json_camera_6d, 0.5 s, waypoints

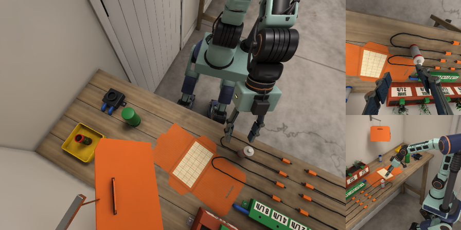R 218 68 521, 1 77 64, 100 0 -3, 64. Base. Camera 668, -3 -34 -94
{"arm": {"position": [0.218, 0.068, 0.521], "rotation": [0.022, -0.639, 0.769, 1.000, 0.004, -0.025], "gripper": 0.064}, "base": [0.000, 0.000, 0.000]}

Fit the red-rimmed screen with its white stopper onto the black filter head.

{"arm": {"position": [0.266, 0.074, 0.536], "rotation": [-0.043, -0.628, 0.777, 0.997, -0.077, -0.006], "gripper": 0.064}, "base": [0.000, 0.000, 0.000]}
